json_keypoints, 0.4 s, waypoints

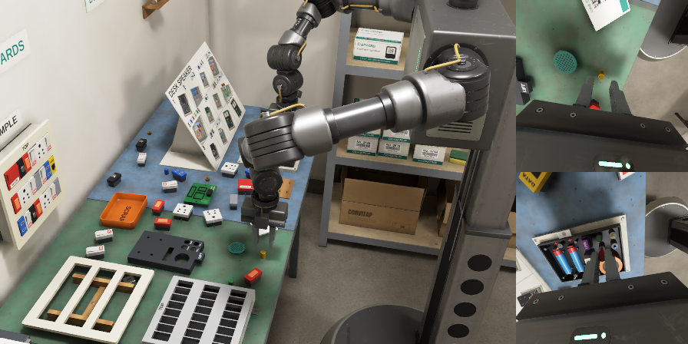R 458 -288 66, 0 0 -100, -100 7 0, 12. L 455 208 56, 0 0 -100, -100 7 0, 29. Base. Camera 311 1331 1045, 12 -82 -56, -99 -15 2
{"right": {"points": [458.1, -288.4, 185.9, 474.1, -289.6, 65.9, 442.6, -287.4, 65.8]}, "left": {"points": [455.4, 207.5, 176.0, 430.6, 209.3, 56.1, 479.5, 206.0, 55.9]}, "base": [0.0, 0.0, 0.000]}

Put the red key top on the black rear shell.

{"right": {"points": [458.1, -289.3, 172.7, 468.5, -290.1, 52.7, 448.2, -288.6, 52.7]}, "left": {"points": [455.4, 207.5, 175.9, 430.6, 209.2, 56.0, 479.6, 206.0, 55.9]}, "base": [0.0, 0.0, 0.001]}
